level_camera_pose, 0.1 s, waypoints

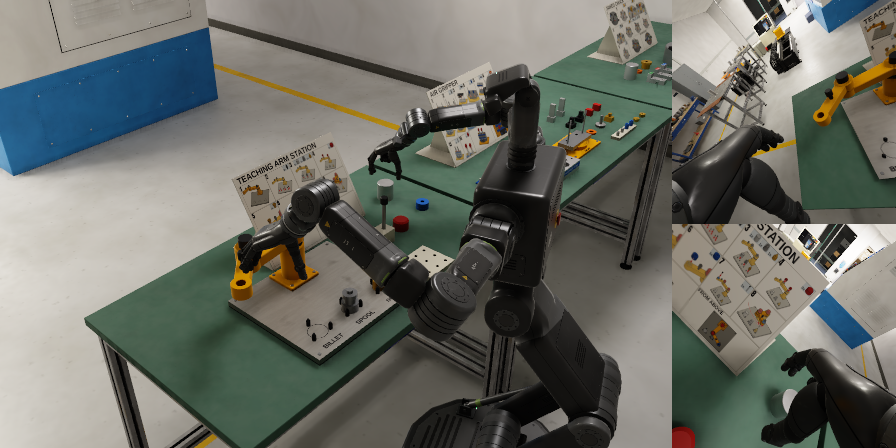R 128 1093 2039, 0 100 -1, -86 0 52, 81, tips 15 -1 124, 24 95 126, 6 94 125, -10 40 66, -21 39 59. L -150 851 1181, 0 100 0, 92 0 -40, 96, tips 15 12 123, 21 -106 124, 4 -106 125, -13 -107 122, -28 -104 102. Base. Camera 1234, -2 53 85, 100 3 0
R532773760500600499414500552081t500500500i500500500m500500500r500500500l500500500 L462713545500600500592500460096t500500500i500500500m500500500r500500500l500500500 B500500500

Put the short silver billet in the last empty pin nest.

R533778773500600500421500562081t500499500i500499500
